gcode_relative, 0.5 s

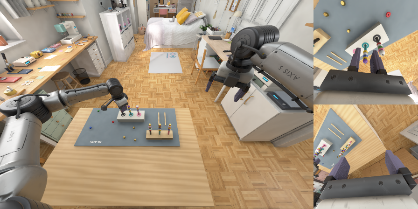R 624 -13 431, 0 0 -100, 0 -100 0, 94. L 480 462 177, 1 0 -100, 27 96 0, 28. Base. Camera 227 41 704, 56 35 -75, 53 -85 0

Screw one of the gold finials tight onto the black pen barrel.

T2 G91 G1 X-12.5 Y-49.5 Z-61.0 A0.1 B0.1 C20.9 S27.8
